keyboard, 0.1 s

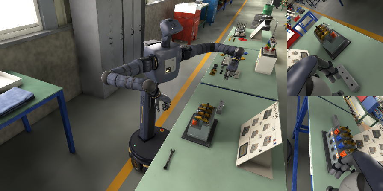R 130 735 1035, 0 100 0, 89 0 46, 23, tips 15 28 124, 24 66 125, 6 66 125, -10 41 66, -22 39 60. L 704 736 1503, 0 100 0, 62 0 78, 23, tips 15 -27 124, 24 -66 125, 6 -66 125, -9 -40 66, -21 -39 59. Base. Camera 1823, 1 53 85, 100 -3 0

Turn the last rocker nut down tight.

esc
